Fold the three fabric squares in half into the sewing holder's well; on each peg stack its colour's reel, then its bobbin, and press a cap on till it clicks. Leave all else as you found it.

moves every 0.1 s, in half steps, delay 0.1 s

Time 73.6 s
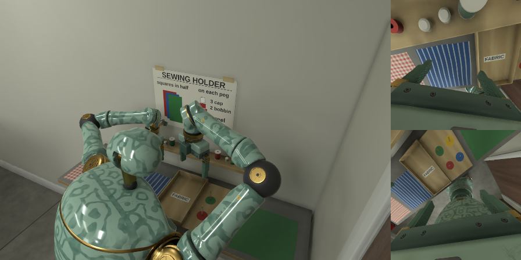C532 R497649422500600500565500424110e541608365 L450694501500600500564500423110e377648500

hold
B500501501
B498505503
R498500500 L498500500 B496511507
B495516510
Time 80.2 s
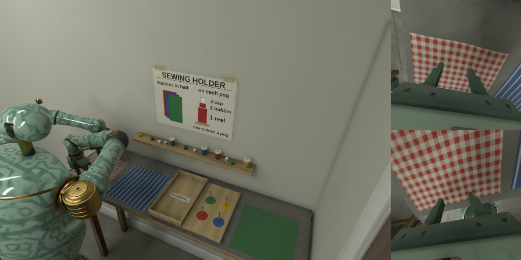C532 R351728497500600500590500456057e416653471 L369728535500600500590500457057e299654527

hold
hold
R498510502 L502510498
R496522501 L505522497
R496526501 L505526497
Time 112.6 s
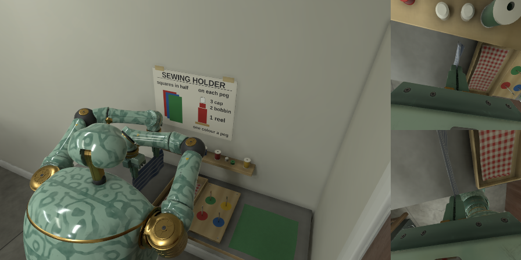C532 R432696461500600500590500455002e498637434 L453696498500600500589500455002e380635487

R552490480 L547490486500498500500
R552490480498498500500 L547490484
R553494476 L550494480500498498500
R553498472498500498500 L555498477
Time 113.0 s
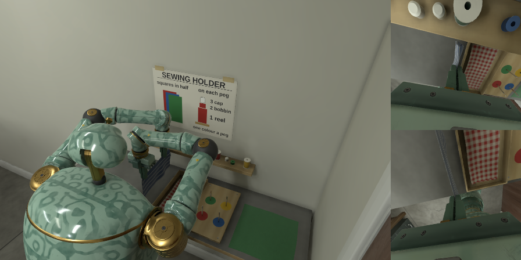C532 R443694457500600500590500457002e509635430 L463694495500600500590500456002e390634485

R553502472497500495500 L555502475501500496500
R551502472 L555500475501500496500
R552502470 L555500475499500496500
R554500471498500498500 L555500475
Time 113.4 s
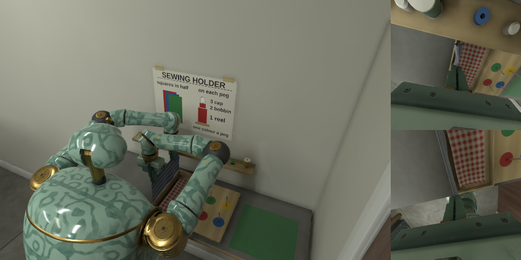C532 R455694452502600500590498457002e519634424 L475694490502600499590498456002e400635482

R554502471496500497500 L555502475501500496500
R552502470496500497500 L553502474
R552502470497500495500 L553502474501500496500
R552502470 L553502476499500496500e548506470
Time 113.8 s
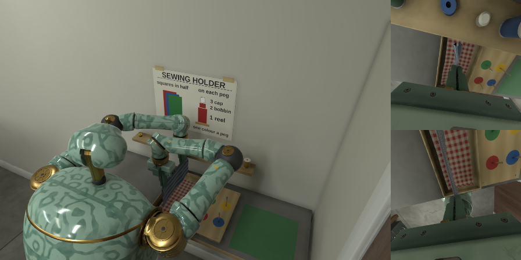C532 R465694447503600499590497457002e529633416 L485695484503600498590496456002e411637477

R545506473496500497500e534508469 L548506480499498494500e543510475
R539510476497500495500 L541510483e534522481
R536514480495500495500 L537514486501500494500e531530487
R534516481497500495500 L535514488499500494500
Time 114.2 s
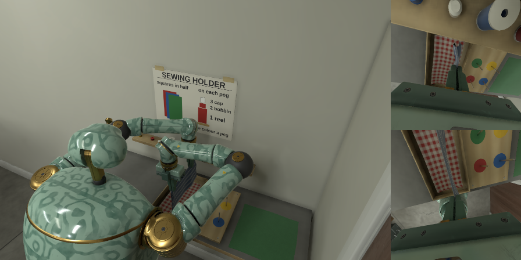C532 R476696442506600498590493457002e536634409 L497697479506600497590493457002e420640471

R525518484496500497500 L526518490
R516520487496500497500 L517520495501500496500
R512522490 L512520498
R510520491498500498500 L511520498501500496500
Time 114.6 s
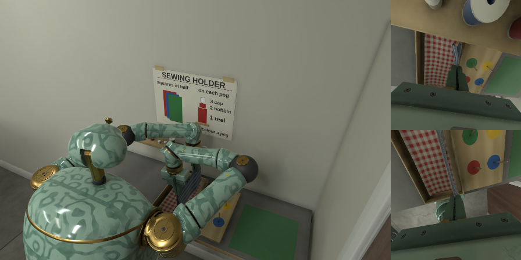C532 R482700439508600496590491457002e540636406 L502701476509600495590490457002e425645469

R505512493 L508512499
R501504494
hold
hold
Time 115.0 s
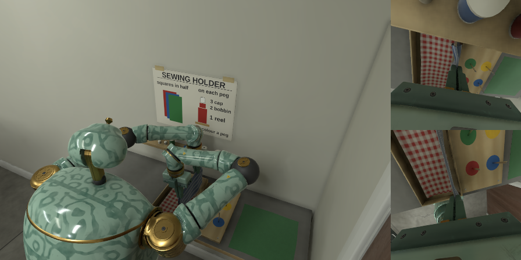C532 R483702438509600496590490457002e541637405 L504703475510599495589489457002e426647468

hold
hold
R496500497
hold
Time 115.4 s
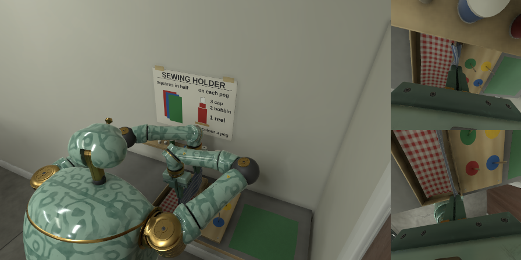C532 R483702438509600496590490457002e541637405 L504703475510599495589489457002e426647468

hold
hold
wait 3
R499508496496500497500 L499508504500500498500
R501518496497500495500 L499516504
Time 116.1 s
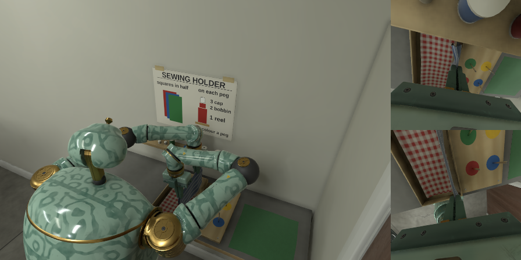C532 R483703438509599496590490457002e541637405 L504703475510599495589489457002e426647468

R500522498497500495500 L499520504499500496500
R498520498497500495500 L499520504499498494500
R490518500495500495500 L492518509499498492500
R481516503495500493500 L484514511497500491500
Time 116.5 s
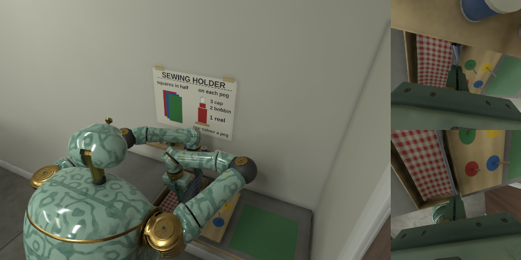C532 R483707438513599494589486457002e539638407 L504707475513599494589486457002e425649470

R479514507495500491500 L477514514497500491500
R479514507495500491500 L477514514497500491500
R479516507495500491500 L478516512498500489500
R476520508493500491500 L477518514496500489500
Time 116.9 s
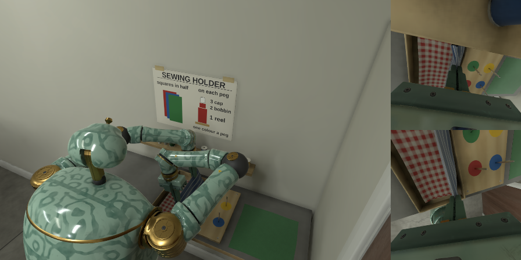C532 R480710440519598491588479457002e534639414 L500711477519598491588479457002e418651476

R474522508494500489500 L475520514496500489500
R474522508494500489500 L475522514496500489500
R476520508495500491500 L475520514496498489500
R476522508495500491500 L475520514496498489500
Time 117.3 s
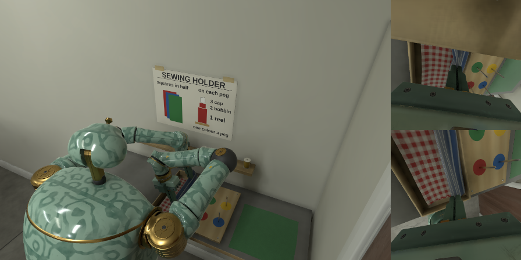C532 R475715442526596488586471458002e525640422 L495715480526596487586471458002e409654482

R476522508496500489500 L475522514496500489500
R476522510494500489500 L476524512498500489500
R476522510493500491500 L478522512498500489500
R476524508495500491500 L478522512495500491500
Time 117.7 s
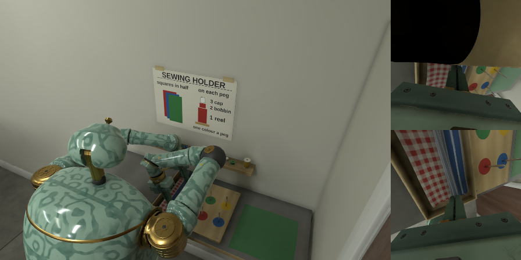C532 R470720445533593484584463460002e516642428 L490720482533593484584463459002e401659486

R476524508495500491500 L476522512495500491500
R478522509496500489500 L476522510496500489500
R480520509497500491500 L480520511498500489500
R481518507497500493500 L482518509497500493500
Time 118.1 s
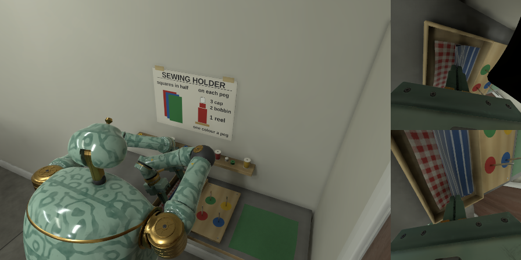C532 R466724446539590481581457461002e507645433 L487724484539590481581457461002e393664488

R483516505497500495500 L483514507497500493500e475508506
R483514505497500495500 L483514507499500494500e477508504
R485512506499498496500 L485512508499500494500
R487512504499498496500 L489510504499500496500
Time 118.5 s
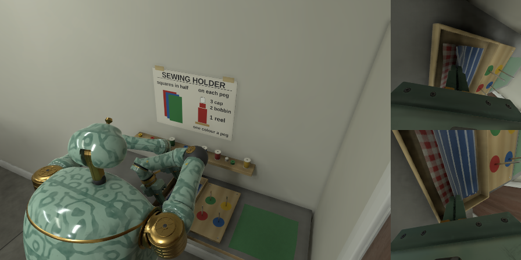C532 R463728448543588479579452462002e501647435 L483728486543588479579452462002e388667489

R491510503499500496500 L491508503498500498500
R494506501 L493506503498500498500
R494502501
hold
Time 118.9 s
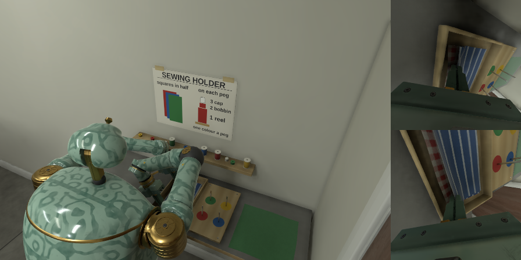C532 R461730449545587478578450463002e497649437 L481730487545587478578450462002e385669489

R498500498
hold
R500500498500500500512 L500498500500500500512
hold
hold
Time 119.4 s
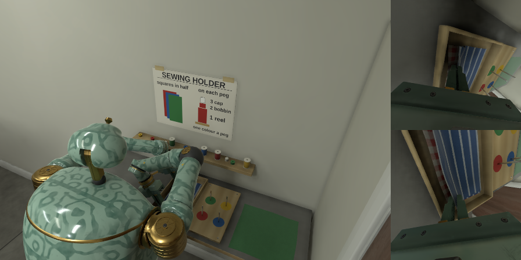C532 R461730449545587478578450463014e497649437 L481730487545587478578450462013e385669489

hold
R498498500
L498498500
R496496501 L496498499
R493492503 L494494501
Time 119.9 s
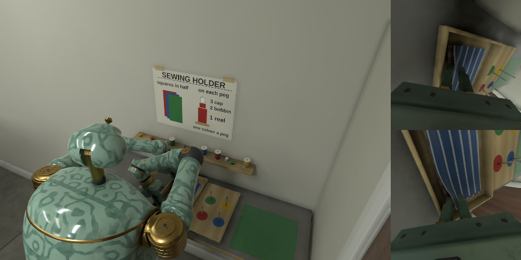C532 R461730449545587478578450463014e496649437 L481730487545587478578450462014e385669489

R491488503 L491488503
R489488504 L489486504
R489488504 L489486504
R491488505 L491488503
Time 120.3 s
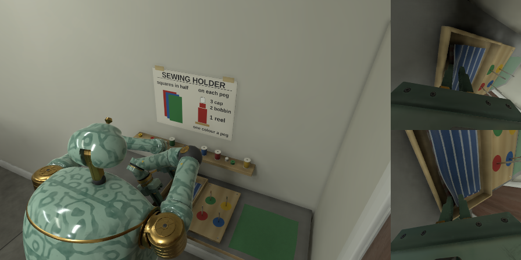C532 R459728450545587478578450463014e495648437 L479728488545587478578450462014e383668490

R491486505500500500503 L491486503500500500503
R489478504501500504500 L489478504501500504500
R487470504505500507503 L487470506505500509503
R487466504507500509500 L487466504506500511500
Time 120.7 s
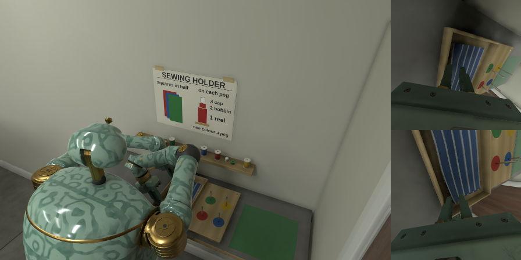C532 R457725451544587479579451463017e494646437 L477725489544587478578451462017e381666490

R489466504504500511505e521488493 L485464504506500511505
R498468500506500513500 L470466509506500513500
R509470495508502515505 L453468516506500515505
R513468494508500515500 L444468517506500515500
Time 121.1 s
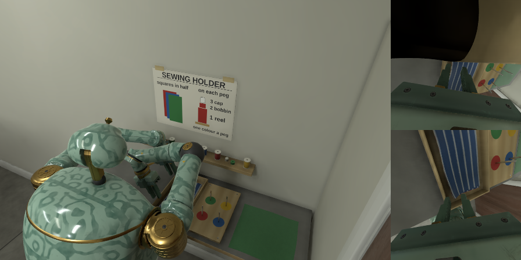C532 R455718452537591483583460461025e499643435 L473718490537591483582460460025e381659491

R513468494506500515505 L442466519508500515505
R513470494506500515500 L442468519507500517500
R513470494508500515505 L442468519507500517505
R515470494508500515500 L442468517507500517500
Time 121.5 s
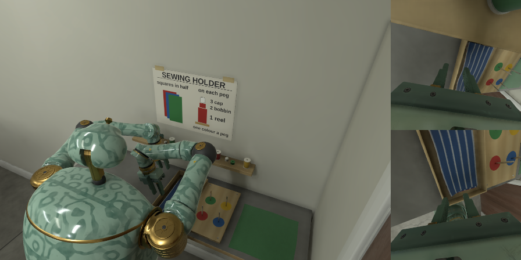C532 R458711451526596488587472459035e509640431 L461711495526596488586471459035e375651491

R514470498508502515504 L443468515507502517504
R524476516508510513500 L449476504508510513500
R533482534506518511504 L457482491506518511504
R537486543507522509500 L460484483506522511500
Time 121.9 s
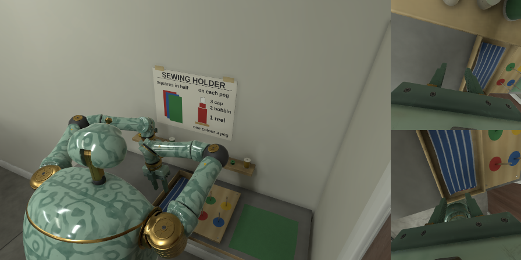C532 R462705452514599493588484455044e519639425 L449705497515599493588483455044e369645490

R539486545507524509504 L461484481506524511504
R537484545507524509500 L458484483506524511500
R535484544507522509500 L460486483506524511500
R532488538507520507500 L466488484505520509500
